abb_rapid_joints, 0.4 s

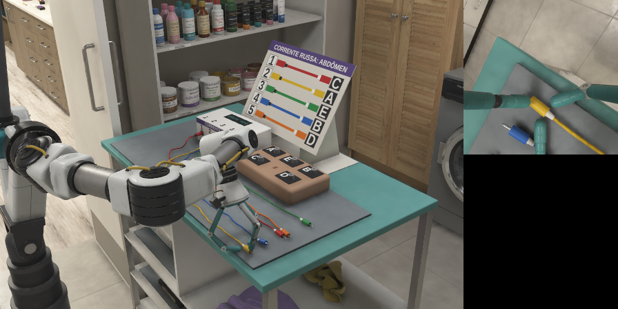R joints 127 76 -124 112 -106 97 124, 449 -475 -6, 0 -42 -91, 0 91 -42, 28, tips 0 -21 168, 18 9 166, -17 9 167. Torso joints 251. Base. Camera -175 -1384 832, 49 75 -44, 83 -56 -4
MoveAbsJ [127.2,75.6,-123.6,112.0,-106.2,97.3,123.9], vmax, fine, tool0;
g_MoveTo 28.3;
Set_thumb [0.0,-21.2,167.6];
Set_index [18.4,9.5,166.4];
Set_middle [-17.5,9.3,166.6];
Set_torso [251.3];
Set_base [0.0,0.0,0.0];

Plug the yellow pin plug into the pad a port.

MoveAbsJ [126.9,75.5,-123.7,111.8,-106.4,97.0,123.9], vmax, fine, tool0;
g_MoveTo 20.0;
Set_thumb [0.0,-16.2,167.6];
Set_index [14.4,8.3,167.4];
Set_middle [-13.5,8.2,167.5];
Set_base [-0.1,-0.1,0.0];
